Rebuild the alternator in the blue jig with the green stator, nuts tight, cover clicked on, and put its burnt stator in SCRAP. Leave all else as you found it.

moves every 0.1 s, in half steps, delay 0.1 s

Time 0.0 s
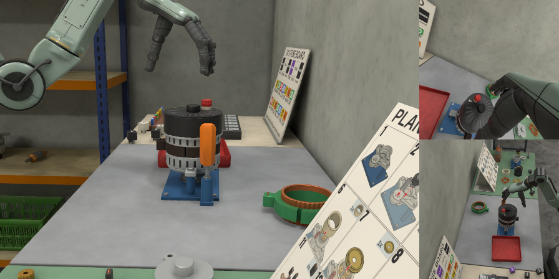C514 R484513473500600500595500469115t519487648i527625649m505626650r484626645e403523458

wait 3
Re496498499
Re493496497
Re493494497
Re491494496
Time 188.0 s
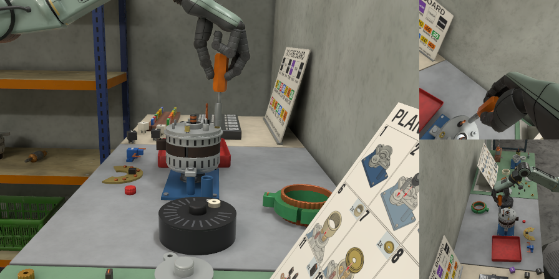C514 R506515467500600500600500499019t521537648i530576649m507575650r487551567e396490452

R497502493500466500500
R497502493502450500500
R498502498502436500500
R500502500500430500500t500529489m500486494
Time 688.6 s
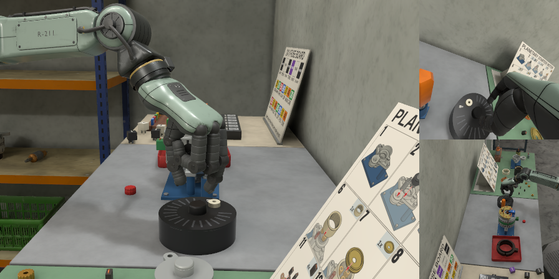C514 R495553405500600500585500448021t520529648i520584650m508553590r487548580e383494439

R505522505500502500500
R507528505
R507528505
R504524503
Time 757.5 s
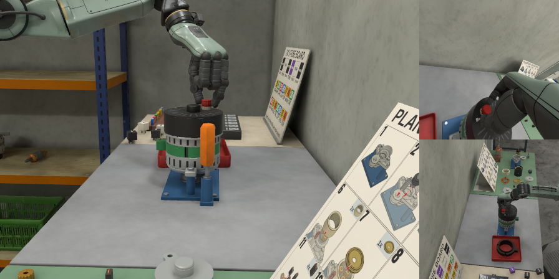C514 R499531473500600500574500433014t519533648i521580650m509551586r487548579e394489461

R498500500502430498500t500499500i499501500m499502503
R500500500502434498500t500502500i500497500
R502500500502436498500t500503500i500496500m500501502
R500502500502446500500
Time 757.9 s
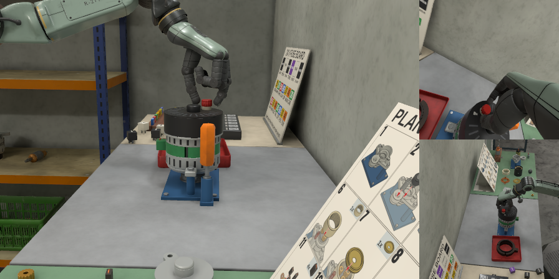C514 R499530473500600500598500480015t519533648i520581650m508552589r487548579e387493455

R500502500500468500500t500503500i500496500
R500502500500498500500i500496500
R500502500502534500500t500499500i500499500
R500500500502556500500t501508498i501492497m500500498r500500498
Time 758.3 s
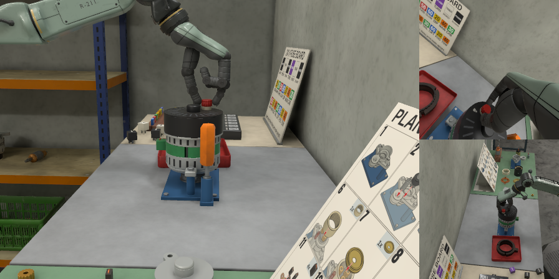C514 R499531473500600500600500504010t519535648i521576650m508552590r487548580e387493452

R500500502500564500500t502516496i503484495m500500496r500500496
R500500502498566500500t502519494i503481493
R500500500498568500500i503482494m500500496r500500496
R500500500500570500500t504519494i503481494m500500496r500500497
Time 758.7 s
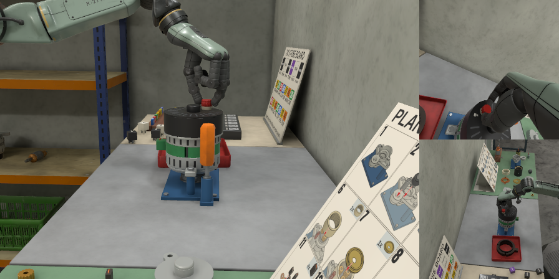C514 R499531473500600501591500459007t518537648i521574649m508553586r487548576e389492457

R500500500500572502500m500500496r500500497
R500500500500572502500m500500496r500501497
R500500500500572502500
R500500500500572502500m500500496r500501497
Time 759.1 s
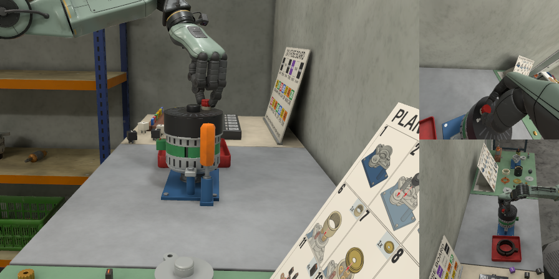C514 R499531473500600501557500418007t518537648i522574650m508553581r487549572e399487464

R502500500498574502500
R502500500498572502500m500501497r499501497
R500500500500548500500
hold
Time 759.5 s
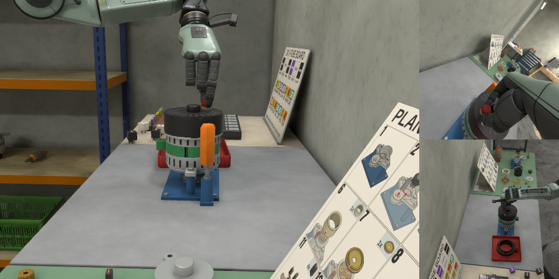C514 R499531473500600500505500400007t517537648i522574650m508553577r487550569e413477471

Rt506519494r500501499
hold
Rt506517496i502485495r500501500
Rt502507498i501493498
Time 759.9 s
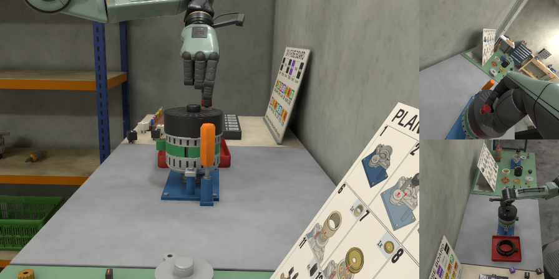C514 R499531473501600500498500400008t518537648i522574650m508554576r486551567e415475471

Rt499500500i500501500r500499500
Rt499500500r500499500
Rt500499500
R500500500i500501500
Rt501498500i500502500
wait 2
Ri499502500m500499504r500499504
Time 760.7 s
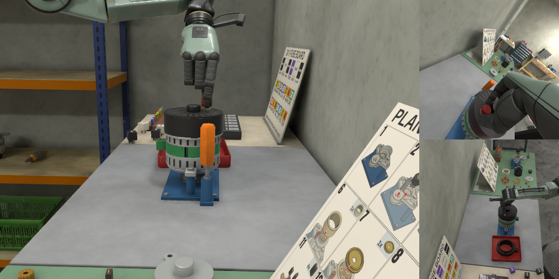C514 R499531473500600500498500400013t517533648i522577650m508554576r486551567e416475471

R500500500500498500500t501499500i499502500m500499508r500499506
R500500500500474500500i499502500m500498509r500499506
R500500500500442500500t501499500m500500506r500499507
R498500500500424500500i499501500m500500505r500499506
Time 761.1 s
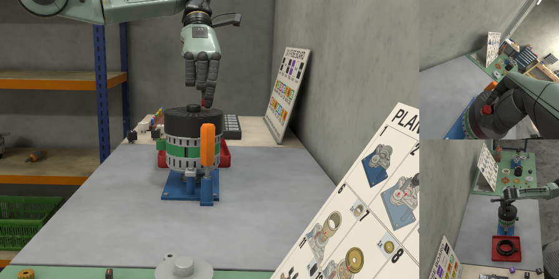C514 R499531473500600500512500401014t518533648i521580650m508552585r486549574e413477471

R498500500500420500500t501500500
R500500500500420498500r500500502
R500500500500420498500t501499500m500501501
R500500500500424498500t500503500i500496500
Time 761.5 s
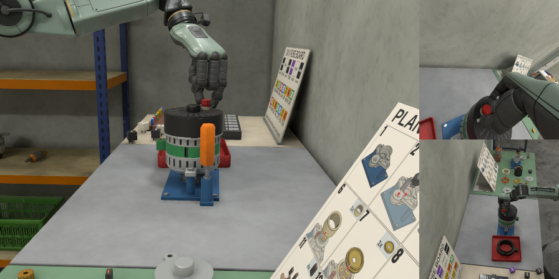C514 R499531473500600500566500425015t519532648i520580650m508552589r486549579e399487464

R500500498500426498500
R500500500500440498500i500495500
R500500500502468498500t500503500i500495500
R500500500502502500500i500499500
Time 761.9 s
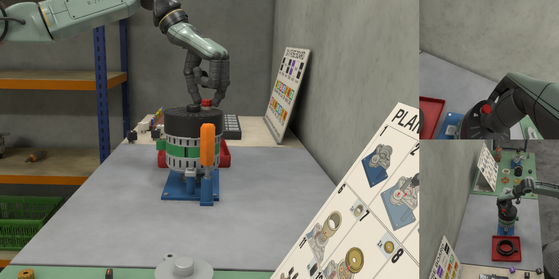C514 R499531473500600500594500465011t519535648i521577650m508553589r486549579e389492457

R500502502500538500500t500501500i500497499
R500502502500562500500t501508498i502489497m500500498r500500498
R500500500500574500500t502516495i503481494m500500496r500500496
R500500500500578500500t504520494i504479493
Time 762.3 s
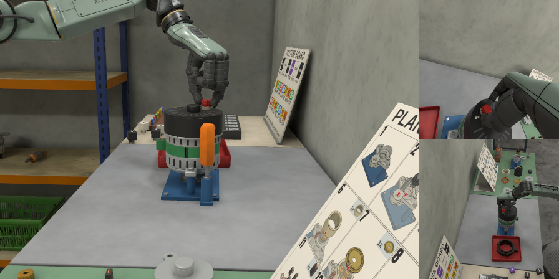C514 R499531473500600501578500438008t518536648i521574650m508553588r486549578e392491459

R500500502500580502500i503479493m500500496r500500497
R500498500500582502500t506520494m500500496r500500497
R500498500500582502500m500500496r500501497
R500498502498580502500t507520494i503481493m500500496r500501497
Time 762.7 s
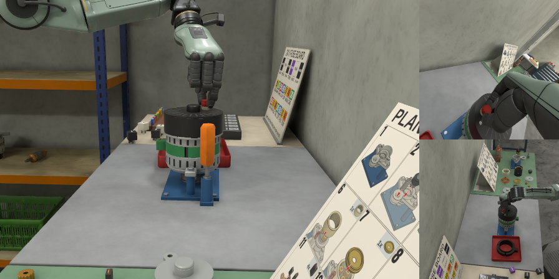C514 R499531473501600501529501404007t516537648i521573650m508553583r486549573e405483467

R500498502498554502500t508520494m500500496r500501497
hold
Rt511520494m500500497r500501497
hold
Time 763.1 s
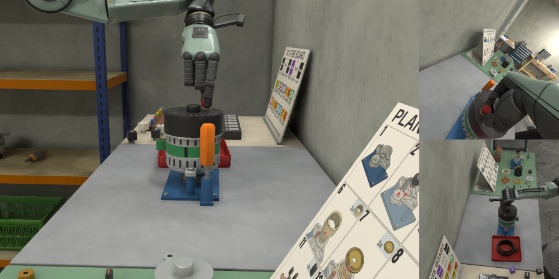C514 R499531473500600500498500400007t514537648i522573650m508553578r486550570e416475471

Rt510518495i502484494m500501498
R500498500500490500500t504507498i501493498m500500501r500500501
R500498500500474500500t499500500i500499500
R500498500500466500500t499499500i500501500
